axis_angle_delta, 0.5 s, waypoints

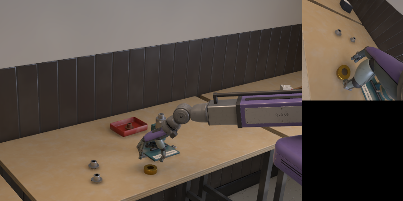R 461 527 66, 0 0 -100, 61 79 0, 68, tips 15 6 122, 23 89 123, 6 89 123, -9 31 79, -18 32 70. Base. Camera -1075 1249 986, 84 -39 -37, -40 -92 5

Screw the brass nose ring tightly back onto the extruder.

position: 0.0 0.1 -4.7; rotation: 0.25 0.74 -0.62 0.1; gripper: 5.3; thumb: 0.0 0.6 0.0; index: 0.1 -1.1 0.0; middle: 0.0 -0.9 0.0; ring: -0.1 0.0 -0.1; little: 0.0 0.1 0.0
base: 0.0 0.0 0.0
